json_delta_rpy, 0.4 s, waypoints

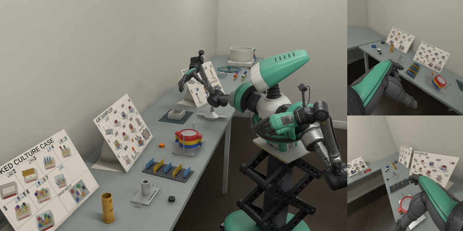R 383 -288 322, -1 79 -61, 100 1 0, 96, tips 15 -25 116, 21 118 116, 4 119 118, -13 120 114, -28 115 95. L 378 294 317, -1 -82 -57, -100 1 0, 68, tips 15 9 124, 15 -103 125, 6 -44 74, -10 -40 66, -21 -39 60. Base. Camera 1202 1235 828, -38 -85 -36, -91 42 -1

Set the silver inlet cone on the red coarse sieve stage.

{"right": {"position": {"x": -3.5, "y": -2.8, "z": 0.0}, "rotation": {"roll": 2.1, "pitch": 0.3, "yaw": 0.0}, "thumb": {"thumb_x": 0.0, "thumb_y": -0.2, "thumb_z": -0.1}, "index": {"index_x": 0.1, "index_y": -0.3, "index_z": 0.2}, "middle": {"middle_x": 0.0, "middle_y": 0.7, "middle_z": -0.6}, "ring": {"ring_x": 0.3, "ring_y": 0.0, "ring_z": -0.8}, "little": {"little_x": -0.2, "little_y": 0.9, "little_z": -0.3}}, "left": {"position": {"x": -0.4, "y": 0.7, "z": -0.5}, "rotation": {"roll": -0.1, "pitch": 0.0, "yaw": -0.1}, "grip": 0.70, "thumb": {"thumb_x": -0.1, "thumb_y": 0.1, "thumb_z": 0.3}, "index": {"index_x": -0.1, "index_y": 0.0, "index_z": 0.0}, "middle": {"middle_x": 0.0, "middle_y": 0.6, "middle_z": -1.4}, "ring": {"ring_x": -0.1, "ring_y": -0.1, "ring_z": -0.1}, "little": {"little_x": -0.4, "little_y": 0.1, "little_z": 0.1}}, "base": {"forward": -0.2, "left": -0.3, "turn_left": 0.0}}
